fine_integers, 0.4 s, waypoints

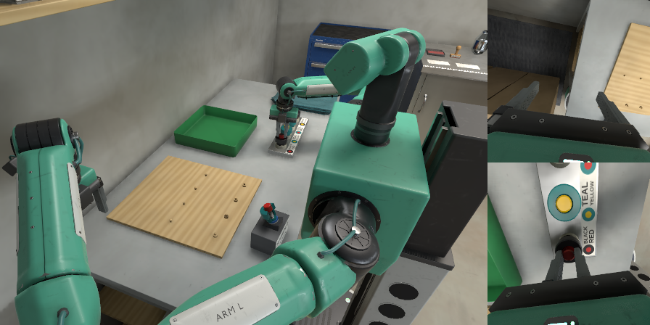R 347 -489 86, -1 0 -100, -100 -8 1, 21. L 571 339 278, 1 0 -100, 0 -100 0, 110. Camera 118 619 767, 27 -75 -60, -94 -35 2
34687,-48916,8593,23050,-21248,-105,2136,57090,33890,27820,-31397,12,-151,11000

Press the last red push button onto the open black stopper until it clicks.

34654,-48849,8549,23040,-21266,9,6036,57030,33943,27840,-31406,-9,19,11000
